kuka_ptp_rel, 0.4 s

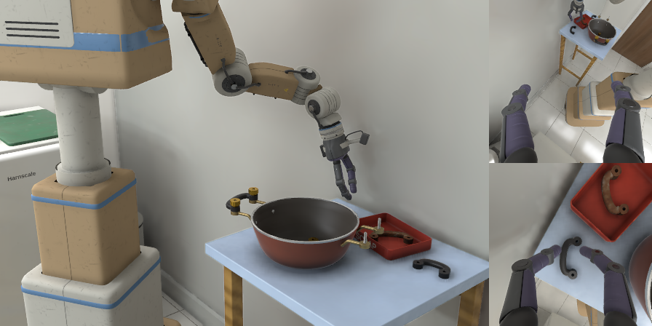R joints 34 -1 63 65 60 -41 67, 292 -585 872, -3 -34 -94, -100 9 0, 29, tips 0 -23 146, 0 23 147. L joints 55 37 -44 102 -81 10 153, 360 97 1158, -9 -74 -66, -98 -5 19, 126, tips 0 75 146, 0 -74 147. Torso joints 701. Base. Camera -1151 -808 1459, 89 31 -33, 33 -94 -1

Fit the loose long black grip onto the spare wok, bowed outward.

R: PTP_REL {A1 2.40, A2 -1.01, A3 0.71, A4 -6.89, A5 -1.36, A6 6.19, A7 7.63}
R: GRIP(29.3)
L: PTP_REL {A1 -0.05, A2 0.05, A3 0.05, A4 0.16, A5 0.01, A6 -0.01, A7 0.09}
